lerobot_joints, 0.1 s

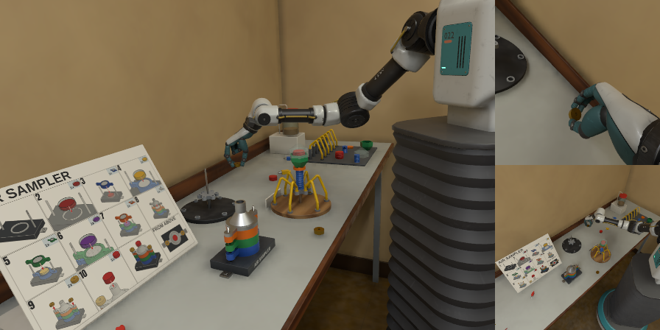R joints 15 45 76 31 -59 20, 486 -583 90, 0 0 -100, 89 -45 0, 19, tips 15 29 124, 24 63 125, 6 63 125, -10 42 56, -22 42 51. Torso joints 401. Base. Camera 696 728 461, -18 -94 -28, -98 21 -7
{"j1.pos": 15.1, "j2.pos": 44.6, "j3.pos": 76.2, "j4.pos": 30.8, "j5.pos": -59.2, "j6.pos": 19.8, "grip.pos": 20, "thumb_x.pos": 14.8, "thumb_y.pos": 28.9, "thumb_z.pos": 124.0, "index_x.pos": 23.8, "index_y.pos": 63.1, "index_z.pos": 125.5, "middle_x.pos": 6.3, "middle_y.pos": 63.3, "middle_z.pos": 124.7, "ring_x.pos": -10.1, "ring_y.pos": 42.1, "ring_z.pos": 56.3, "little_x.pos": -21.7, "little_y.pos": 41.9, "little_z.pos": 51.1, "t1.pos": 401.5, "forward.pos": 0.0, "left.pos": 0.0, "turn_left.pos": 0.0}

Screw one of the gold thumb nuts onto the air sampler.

{"j1.pos": 17.4, "j2.pos": 43.8, "j3.pos": 81.9, "j4.pos": 34.9, "j5.pos": -64.6, "j6.pos": 11.9, "grip.pos": 5, "thumb_x.pos": 16.9, "thumb_y.pos": 48.8, "thumb_z.pos": 117.6, "index_x.pos": 22.0, "index_y.pos": 51.5, "index_z.pos": 121.3, "middle_x.pos": 6.0, "middle_y.pos": 54.1, "middle_z.pos": 120.9, "ring_x.pos": -10.4, "ring_y.pos": 41.9, "ring_z.pos": 56.6, "little_x.pos": -21.2, "little_y.pos": 41.9, "little_z.pos": 50.9, "t1.pos": 401.5, "forward.pos": 0.0, "left.pos": 0.0, "turn_left.pos": 0.0}
